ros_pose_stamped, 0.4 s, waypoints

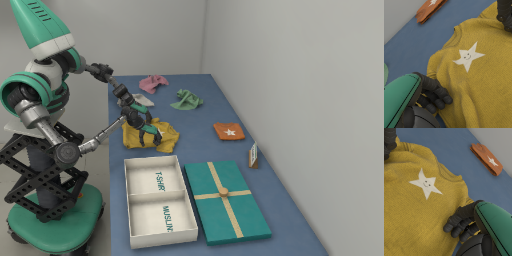R 543 -29 16, 1 0 -100, 85 52 0, 47, tips 15 16 124, 21 77 125, 4 77 125, -13 78 122, -28 80 109. L 475 143 16, 0 0 -100, -99 -17 0, 47, tips 15 -16 125, 21 -78 126, 4 -78 125, -13 -78 121, -27 -80 109. Base. Camera 738 -1452 990, 1 85 -52, 100 3 7
right_pose: {position: {x: 0.5426, y: -0.0291, z: 0.0156}, orientation: {x: 0.488, y: 0.873, z: 0.001, w: 0.003}}
right_gripper: {position: 0.0468}
right_thumb: {thumb_x: 0.0147, thumb_y: 0.0155, thumb_z: 0.1244}
right_index: {index_x: 0.0208, index_y: 0.0773, index_z: 0.1250}
right_middle: {middle_x: 0.0041, middle_y: 0.0774, middle_z: 0.1250}
right_ring: {ring_x: -0.0126, ring_y: 0.0780, ring_z: 0.1216}
right_little: {little_x: -0.0275, little_y: 0.0802, little_z: 0.1090}
left_pose: {position: {x: 0.4750, y: 0.1426, z: 0.0160}, orientation: {x: -0.765, y: 0.645, z: -0.002, w: 0.001}}
left_gripper: {position: 0.0472}
left_thumb: {thumb_x: 0.0151, thumb_y: -0.0157, thumb_z: 0.1245}
left_index: {index_x: 0.0206, index_y: -0.0779, index_z: 0.1255}
left_middle: {middle_x: 0.0039, middle_y: -0.0780, middle_z: 0.1253}
left_ring: {ring_x: -0.0129, ring_y: -0.0781, ring_z: 0.1214}
left_little: {little_x: -0.0275, little_y: -0.0802, little_z: 0.1091}
base: {forward: 0.0000, left: 0.0000, turn_left: 0.000}

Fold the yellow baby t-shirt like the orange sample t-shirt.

right_pose: {position: {x: 0.5424, y: -0.0298, z: 0.0109}, orientation: {x: 0.488, y: 0.873, z: -0.001, w: 0.002}}
right_gripper: {position: 0.0353}
right_thumb: {thumb_x: 0.0145, thumb_y: 0.0218, thumb_z: 0.1248}
right_index: {index_x: 0.0208, index_y: 0.0720, index_z: 0.1252}
right_middle: {middle_x: 0.0041, middle_y: 0.0726, middle_z: 0.1251}
right_ring: {ring_x: -0.0126, ring_y: 0.0730, ring_z: 0.1216}
right_little: {little_x: -0.0275, little_y: 0.0742, little_z: 0.1090}
left_pose: {position: {x: 0.4754, y: 0.1430, z: 0.0131}, orientation: {x: -0.764, y: 0.645, z: 0.002, w: -0.002}}
left_gripper: {position: 0.0368}
left_thumb: {thumb_x: 0.0151, thumb_y: -0.0207, thumb_z: 0.1245}
left_index: {index_x: 0.0211, index_y: -0.0726, index_z: 0.1255}
left_middle: {middle_x: 0.0039, middle_y: -0.0727, middle_z: 0.1252}
left_ring: {ring_x: -0.0129, ring_y: -0.0731, ring_z: 0.1214}
left_little: {little_x: -0.0275, little_y: -0.0752, little_z: 0.1091}
base: {forward: -0.0001, left: 0.0005, turn_left: 0.000}
